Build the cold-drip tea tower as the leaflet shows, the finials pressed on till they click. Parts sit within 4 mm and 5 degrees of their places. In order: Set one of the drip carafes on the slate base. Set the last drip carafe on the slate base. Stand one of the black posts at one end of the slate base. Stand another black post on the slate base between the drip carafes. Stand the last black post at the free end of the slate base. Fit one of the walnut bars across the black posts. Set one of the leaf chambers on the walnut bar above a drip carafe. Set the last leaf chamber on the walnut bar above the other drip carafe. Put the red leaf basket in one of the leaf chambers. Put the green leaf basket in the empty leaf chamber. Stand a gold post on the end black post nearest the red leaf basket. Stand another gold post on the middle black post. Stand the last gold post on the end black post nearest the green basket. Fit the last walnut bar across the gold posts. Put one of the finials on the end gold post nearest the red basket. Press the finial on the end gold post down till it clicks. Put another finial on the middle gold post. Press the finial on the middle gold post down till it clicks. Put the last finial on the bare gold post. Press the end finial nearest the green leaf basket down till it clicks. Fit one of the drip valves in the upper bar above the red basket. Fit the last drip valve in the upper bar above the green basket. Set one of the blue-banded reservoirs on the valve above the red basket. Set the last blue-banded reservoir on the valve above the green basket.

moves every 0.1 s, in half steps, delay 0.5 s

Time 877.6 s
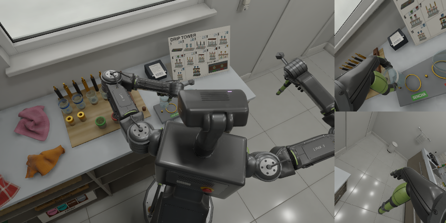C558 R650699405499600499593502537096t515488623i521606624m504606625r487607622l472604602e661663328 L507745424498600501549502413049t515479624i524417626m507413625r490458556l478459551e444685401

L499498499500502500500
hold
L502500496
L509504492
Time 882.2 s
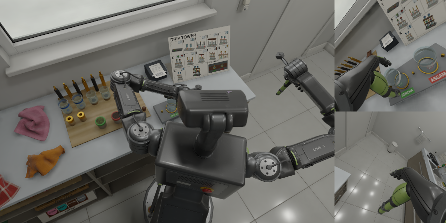C558 R650699405499600499593502537096t515488623i521606624m504606625r487607622l472604602e661663328 L514747424498600502544502410086t516502624i524403626m507399626r490459561l479460555e449686403

L377496535500492500500e417492424
L377496535500492500500
L378494533501492499500r500501501l501501501
L378494533501492499500
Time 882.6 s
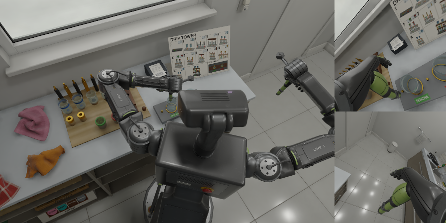C558 R650699405498600499593502537096t515488623i521606624m504606625r487607622l472604602e661663328 L501738427498600501547502412085t515503624i524404626m507404626r490459563l478460557e437681397

L378494533500492500500
L378494533501492501500
L378494533501492501500
L378494533500492500500
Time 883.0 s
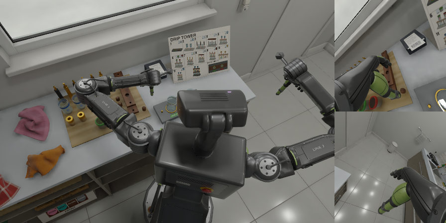C558 R650699405499600499593502537096t515488623i521606624m504606625r487607622l472604602e661663328 L475737435498600500551501414084t515503624i524404625m507404626r490459565l478460559e419679381

L380494535500492500500
L378494533501492501500
L380494535503492500500
L383494532503492500500
